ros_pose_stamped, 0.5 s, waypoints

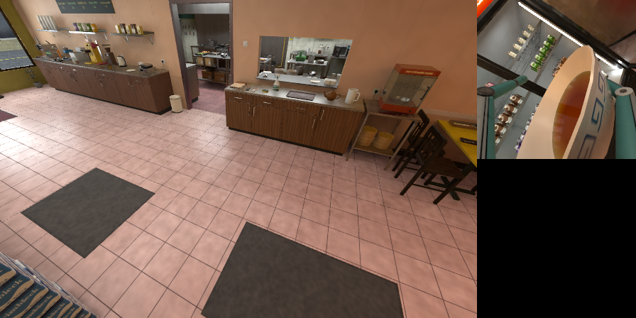R 692 -84 165, 98 -19 -6, -6 1 -100, 139, tips 0 -76 199, 66 38 199, -66 38 199. Base. Head -143 38. Camera -40 -59 982, -63 -47 -61, -60 80 1
pose: {position: {x: 0.6917, y: -0.0839, z: 0.1645}, orientation: {x: -0.463, y: 0.562, z: -0.530, w: 0.435}}
gripper: {position: 0.1392}
thumb: {thumb_x: 0.0000, thumb_y: -0.0760, thumb_z: 0.1992}
index: {index_x: 0.0660, index_y: 0.0380, index_z: 0.1994}
middle: {middle_x: -0.0658, middle_y: 0.0376, middle_z: 0.1993}
base: {forward: 0.0000, left: 0.0000, turn_left: 0.000}
head: {pan: -2.496, tilt: 0.663}

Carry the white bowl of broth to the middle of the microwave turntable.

pose: {position: {x: 0.6910, y: -0.0831, z: 0.1658}, orientation: {x: -0.464, y: 0.563, z: -0.528, w: 0.434}}
gripper: {position: 0.1245}
thumb: {thumb_x: 0.0000, thumb_y: -0.0766, thumb_z: 0.1992}
index: {index_x: 0.0607, index_y: 0.0338, index_z: 0.2012}
middle: {middle_x: -0.0596, middle_y: 0.0336, middle_z: 0.2004}
base: {forward: -0.0153, left: -0.0012, turn_left: 0.004}
